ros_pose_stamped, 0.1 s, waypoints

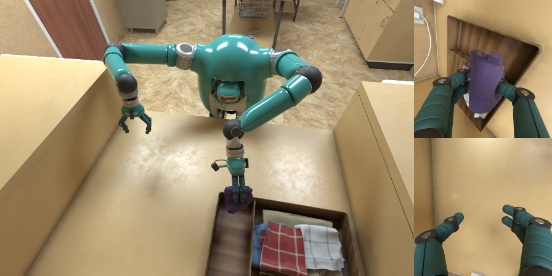R 460 -353 185, 9 -10 -99, -34 93 -13, 69, tips 0 -44 146, 12 43 147, -12 42 147. L 674 121 168, 57 18 -80, -76 -24 -60, 15, tips 0 16 145, 12 -16 146, -12 -16 146. Base. Camera 1010 120 878, -62 -17 -77, -22 98 -5
right_pose: {position: {x: 0.4596, y: -0.3529, z: 0.1851}, orientation: {x: -0.177, y: 0.982, z: -0.059, w: 0.036}}
right_gripper: {position: 0.0691}
right_thumb: {thumb_x: 0.0000, thumb_y: -0.0438, thumb_z: 0.1456}
right_index: {index_x: 0.0115, index_y: 0.0425, index_z: 0.1468}
right_middle: {middle_x: -0.0115, middle_y: 0.0424, middle_z: 0.1468}
left_pose: {position: {x: 0.6738, y: 0.1214, z: 0.1678}, orientation: {x: -0.763, y: 0.563, z: -0.187, w: 0.255}}
left_gripper: {position: 0.0152}
left_thumb: {thumb_x: 0.0000, thumb_y: 0.0163, thumb_z: 0.1445}
left_index: {index_x: 0.0115, index_y: -0.0158, index_z: 0.1463}
left_middle: {middle_x: -0.0115, middle_y: -0.0162, middle_z: 0.1459}
base: {forward: 0.0000, left: 0.0000, turn_left: 0.000}

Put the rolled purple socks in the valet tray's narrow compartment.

right_pose: {position: {x: 0.4594, y: -0.3527, z: 0.1850}, orientation: {x: -0.179, y: 0.982, z: -0.053, w: 0.039}}
right_gripper: {position: 0.0694}
right_thumb: {thumb_x: 0.0000, thumb_y: -0.0440, thumb_z: 0.1455}
right_index: {index_x: 0.0115, index_y: 0.0426, index_z: 0.1468}
right_middle: {middle_x: -0.0115, middle_y: 0.0428, middle_z: 0.1469}
left_pose: {position: {x: 0.7075, y: 0.1198, z: 0.1580}, orientation: {x: -0.719, y: 0.620, z: -0.204, w: 0.240}}
left_gripper: {position: 0.0011}
left_thumb: {thumb_x: 0.0000, thumb_y: 0.0102, thumb_z: 0.1425}
left_index: {index_x: 0.0115, index_y: -0.0103, index_z: 0.1443}
left_middle: {middle_x: -0.0115, middle_y: -0.0120, middle_z: 0.1440}
